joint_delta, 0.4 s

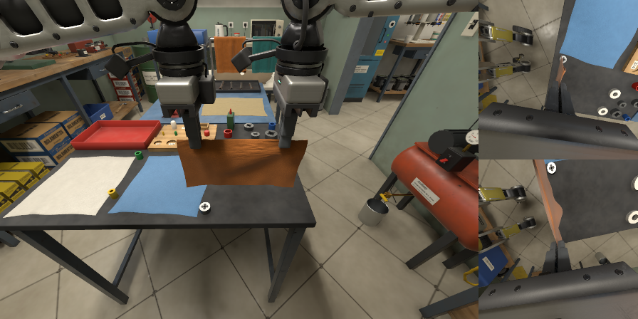R joints 126 27 -108 97 -58 87 -26, 416 -86 249, 0 0 -100, 100 0 0, 2. L joints 111 28 -89 96 110 -99 -20, 416 83 248, 0 0 -100, 100 0 0, 2. Torso joints 373. Base. Head 0 39. Camera 126 0 437, 78 0 -63, 0 -100 0

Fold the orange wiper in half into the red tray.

R500499500500500500501499 L500501500501500500500498 B502500530 E501500
